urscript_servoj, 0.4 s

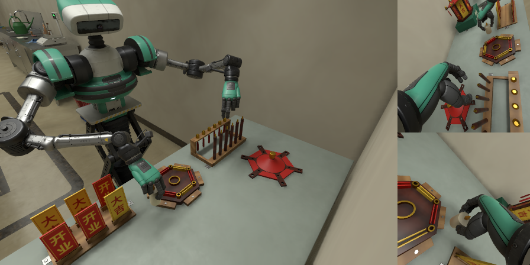R joints 60 47 -72 101 36 -63 51, 553 -156 101, 6 -5 -100, 99 14 5, 31, tips 15 23 124, 24 68 125, 7 68 125, -10 41 57, -22 41 51. L joints 56 53 -35 88 87 -80 -32, 536 271 245, 0 -1 -100, -58 81 -1, 40, tips 15 -19 124, 24 -74 125, 6 -74 125, -10 -40 66, -22 -39 60. Torso joints 347. Base. Camera 1018 -415 689, -57 61 -55, 73 68 -1
servoj([1.0486, 0.8124, -1.2510, 1.7616, 0.6246, -1.0930, 0.8864]) # right
rq_move(174) # right
set_thumb([0.015, 0.023, 0.124]) # right
set_index([0.024, 0.068, 0.125]) # right
set_middle([0.007, 0.068, 0.125]) # right
set_ring([-0.010, 0.041, 0.057]) # right
set_little([-0.022, 0.041, 0.051]) # right
servoj([0.9718, 0.9313, -0.6147, 1.5336, 1.5215, -1.4002, -0.5625]) # left
rq_move(149) # left
set_thumb([0.015, -0.019, 0.124]) # left
set_index([0.024, -0.074, 0.125]) # left
set_middle([0.006, -0.074, 0.125]) # left
set_ring([-0.010, -0.040, 0.066]) # left
set_little([-0.022, -0.039, 0.060]) # left
set_torso([0.347])
set_base([0.000, 0.000, 0.0000])

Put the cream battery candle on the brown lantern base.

servoj([1.0438, 0.6296, -1.3161, 1.8248, 0.4682, -1.2299, 1.0078]) # right
rq_move(213) # right
set_thumb([0.017, 0.042, 0.119]) # right
set_index([0.023, 0.059, 0.123]) # right
set_middle([0.006, 0.059, 0.122]) # right
set_ring([-0.010, 0.042, 0.056]) # right
set_little([-0.021, 0.041, 0.051]) # right
servoj([0.9698, 0.9315, -0.6148, 1.5328, 1.5215, -1.3984, -0.5641]) # left
set_thumb([0.015, -0.018, 0.124]) # left
set_index([0.024, -0.074, 0.126]) # left
set_little([-0.021, -0.039, 0.059]) # left
set_base([0.000, 0.000, 0.0003])
